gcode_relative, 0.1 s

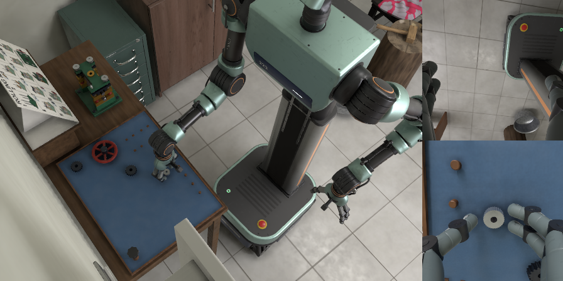R 442 -196 829, 0 0 -100, 98 18 0, 37, tips 0 -27 145, 12 26 146, -12 27 146. L 92 311 835, 0 0 -100, 0 -100 0, 126, tips 0 75 145, 12 -74 147, -12 -74 147. Base. Camera 825 413 2446, -33 -32 -89, -73 68 2

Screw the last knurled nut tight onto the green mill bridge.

T1 G91 G1 X0.0 Y0.0 Z0.0 A0.0 B0.0 C0.0 S36.8
